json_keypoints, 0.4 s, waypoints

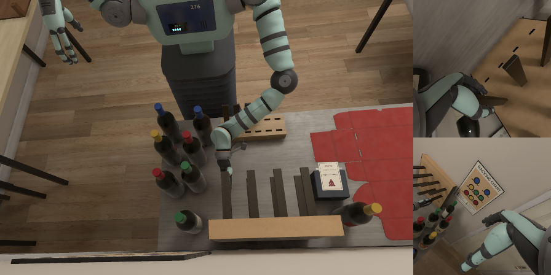R 330 -238 686, 0 0 -100, 100 0 0, 81, tips 13 -10 103, 18 89 104, 3 90 105. L 605 94 201, 96 -3 27, -27 2 96, 25, tips 13 -20 105, 18 -59 106, 3 -57 105. Base. Camera 797 129 1140, -39 -10 -91, 2 99 -12
{"right": {"points": [329.4, -238.2, 806.3, 279.2, -238.1, 686.3, 379.8, -238.1, 686.4], "thumb": [12.6, -10.3, 103.3], "index": [17.8, 89.0, 104.3], "middle": [3.4, 89.6, 105.3]}, "left": {"points": [489.8, 97.8, 169.2, 599.4, 94.6, 222.9, 611.4, 93.7, 179.6], "thumb": [12.7, -20.1, 104.7], "index": [18.3, -58.6, 105.8], "middle": [3.1, -56.7, 105.5]}, "base": [0.0, 0.0, 0.000]}

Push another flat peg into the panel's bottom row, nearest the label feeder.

{"right": {"points": [329.0, -237.0, 806.4, 278.9, -237.2, 686.3, 379.5, -237.2, 686.4]}, "left": {"points": [358.1, 145.5, 232.4, 479.1, 129.0, 237.6, 471.8, 127.1, 191.5], "thumb": [12.7, -19.7, 104.7], "index": [17.5, -59.1, 104.9], "middle": [3.1, -58.6, 105.7]}, "base": [0.0, -0.2, 0.000]}
